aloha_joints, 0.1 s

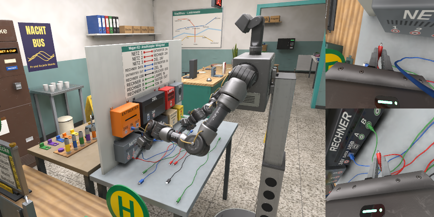R joints 42 12 -92 97 14 -85 115, 512 -9 950, 68 -1 -73, -44 -80 -41, 11. L joints 21 28 -18 87 -25 -78 35, 602 414 949, 44 35 -83, -1 -92 -39, 11. Torso joints 934. Base. Camera -99 1332 1622, 46 -83 -32, -88 -48 -3
[0.368, 0.489, -0.314, 1.525, -0.439, -1.362, 0.610, 0.10, 0.737, 0.216, -1.600, 1.693, 0.243, -1.482, 2.003, 0.10, 0.934, 0.000, 0.000, 0.000]

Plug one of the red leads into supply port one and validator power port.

[0.423, 0.483, -0.427, 1.438, -0.371, -1.320, 0.628, 0.00, 0.735, 0.217, -1.597, 1.693, 0.242, -1.480, 2.002, 0.00, 0.934, 0.000, 0.000, 0.000]
